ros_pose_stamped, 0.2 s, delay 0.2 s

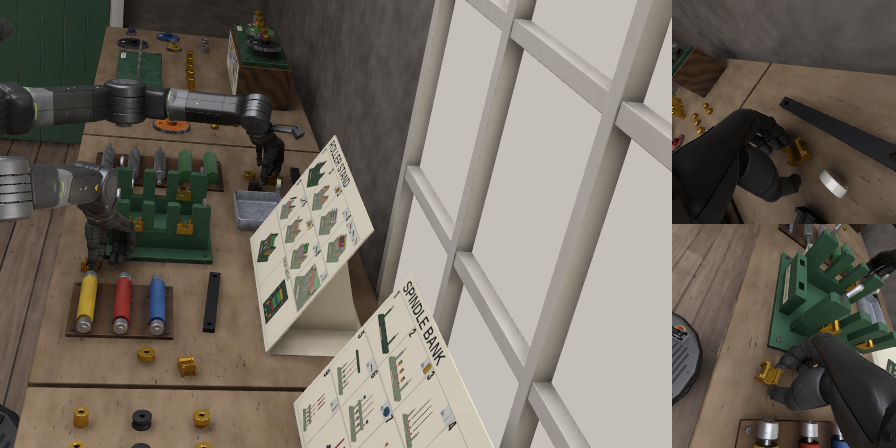R 397 23 23, -1 -14 -99, 9 99 -14, 27, tips 21 34 125, 23 68 128, 4 84 125, -12 84 122, -28 87 109. L 643 581 19, 0 0 -100, -23 -97 0, 43, tips 15 -18 124, 21 -75 125, 4 -76 125, -12 -76 122, -28 -78 109. Base. Camera 856 -1422 918, -1 90 -45, 98 9 15
right_pose: {position: {x: 0.3971, y: 0.0233, z: 0.0235}, orientation: {x: -0.044, y: -0.997, z: 0.069, w: 0.001}}
right_gripper: {position: 0.0273}
right_thumb: {thumb_x: 0.0207, thumb_y: 0.0340, thumb_z: 0.1254}
right_index: {index_x: 0.0226, index_y: 0.0683, index_z: 0.1279}
right_middle: {middle_x: 0.0041, middle_y: 0.0843, middle_z: 0.1252}
right_ring: {ring_x: -0.0123, ring_y: 0.0841, ring_z: 0.1220}
right_little: {little_x: -0.0277, little_y: 0.0869, little_z: 0.1090}
left_pose: {position: {x: 0.6432, y: 0.5815, z: 0.0191}, orientation: {x: 0.993, y: -0.115, z: -0.001, w: 0.000}}
left_gripper: {position: 0.0431}
left_thumb: {thumb_x: 0.0148, thumb_y: -0.0176, thumb_z: 0.1242}
left_index: {index_x: 0.0212, index_y: -0.0754, index_z: 0.1250}
left_middle: {middle_x: 0.0042, middle_y: -0.0760, middle_z: 0.1254}
left_ring: {ring_x: -0.0124, ring_y: -0.0764, ring_z: 0.1219}
left_little: {little_x: -0.0275, little_y: -0.0784, little_z: 0.1093}
base: {forward: 0.0000, left: 0.0000, turn_left: 0.000}

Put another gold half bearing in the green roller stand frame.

right_pose: {position: {x: 0.3971, y: 0.0232, z: 0.0218}, orientation: {x: -0.044, y: -0.997, z: 0.070, w: 0.001}}
right_gripper: {position: 0.0123}
right_thumb: {thumb_x: 0.0224, thumb_y: 0.0553, thumb_z: 0.1179}
right_index: {index_x: 0.0212, index_y: 0.0525, index_z: 0.1240}
right_middle: {middle_x: 0.0042, middle_y: 0.0846, middle_z: 0.1252}
right_ring: {ring_x: -0.0123, ring_y: 0.0843, ring_z: 0.1220}
right_little: {little_x: -0.0278, little_y: 0.0862, little_z: 0.1090}
left_pose: {position: {x: 0.6435, y: 0.5815, z: 0.0191}, orientation: {x: 0.993, y: -0.115, z: -0.001, w: 0.000}}
left_gripper: {position: 0.0142}
left_thumb: {thumb_x: 0.0218, thumb_y: -0.0356, thumb_z: 0.1252}
left_index: {index_x: 0.0218, index_y: -0.0603, index_z: 0.1259}
left_middle: {middle_x: 0.0042, middle_y: -0.0840, middle_z: 0.1254}
left_ring: {ring_x: -0.0124, ring_y: -0.0844, ring_z: 0.1218}
left_little: {little_x: -0.0276, little_y: -0.0856, little_z: 0.1094}
base: {forward: 0.0001, left: 0.0000, turn_left: 0.000}
